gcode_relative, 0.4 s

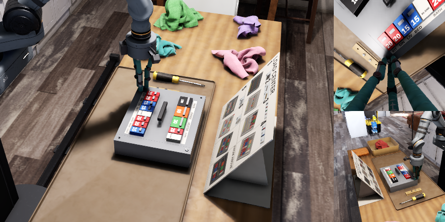R 507 234 921, 1 0 -100, -1 -100 0, 16. Base. Camera 836 -934 1837, -15 75 -65, 97 22 3

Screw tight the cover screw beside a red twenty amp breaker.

G91 G1 X0.0 Y0.2 Z-0.8 A-0.1 B0.4 C0.5 S7.8
